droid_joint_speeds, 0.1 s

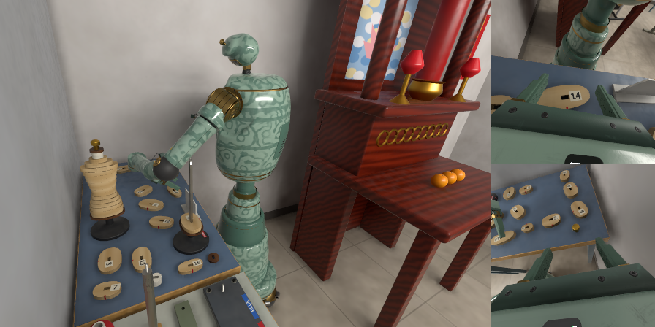R joints 16 44 -33 117 67 -57 5, 448 -151 946, 49 58 -65, 76 -65 1, 82. L joints 32 36 -49 81 136 -123 -66, 305 183 854, -63 -48 -61, -65 76 6, 90. Torso joints 406. Base. Camera -333 1101 1485, 27 -87 -42, -94 -33 8

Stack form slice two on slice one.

[0.00, 0.00, 0.00, 0.00, 0.00, 0.00, 0.00, 0.25, 0.54, -0.06, -0.27, -0.85, 0.39, -0.86, -0.52, 0.18, 0.000, 0.000, 0.000, 0.00]
